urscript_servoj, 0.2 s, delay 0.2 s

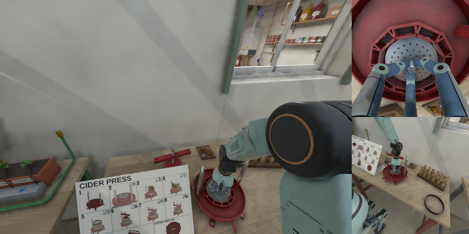R joints 12 15 121 5 34 -39, 370 -82 64, 0 2 -100, 92 38 0, 10, tips 0 -11 146, 13 7 147, -10 7 146. Torso joints 199. Base. Camera 66 193 693, 85 -16 -50, -18 -98 0
servoj([0.2160, 0.2699, 2.1150, 0.0955, 0.5872, -0.6829])
rq_move(238)
set_thumb([0.000, -0.011, 0.146])
set_index([0.013, 0.007, 0.147])
set_middle([-0.010, 0.007, 0.146])
set_torso([0.199])
set_base([0.000, 0.000, 0.0000])

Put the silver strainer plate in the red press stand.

servoj([0.2163, 0.2718, 2.1144, 0.0960, 0.5861, -0.6838])
rq_move(198)
set_thumb([0.000, -0.025, 0.146])
set_index([0.024, 0.014, 0.146])
set_middle([-0.022, 0.013, 0.146])
